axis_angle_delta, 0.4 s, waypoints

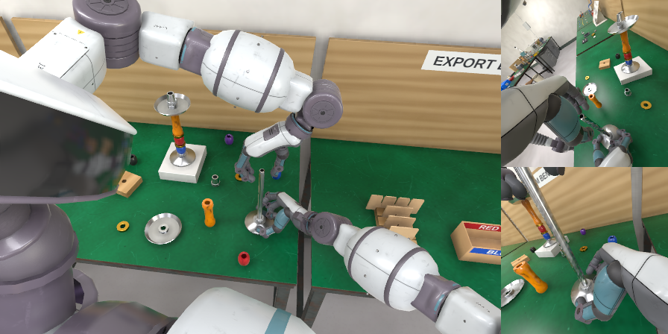R 605 -20 21, -29 72 -64, 93 36 -1, 37, tips 23 18 142, 23 98 143, 9 54 93. L 606 -24 233, 1 0 -100, 50 -87 1, 41, tips 21 -27 153, 33 -88 155, 9 -89 154. Base. Camera 56 -215 865, 64 26 -73, 39 -92 1

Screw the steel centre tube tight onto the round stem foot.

right position: -0.1 0.0 -0.8; rotation: -1.00 0.00 -0.01 0.2; gripper: 2.3; thumb: -0.6 0.3 0.0; index: -0.1 -0.3 0.1; middle: 0.0 0.0 0.0
left position: 0.1 0.0 3.1; rotation: 0.19 0.98 -0.02 0.1; gripper: 4.1; thumb: 0.0 0.0 0.0; index: 0.0 0.0 0.0; middle: 0.0 0.0 0.0
base: 0.0 0.0 0.0
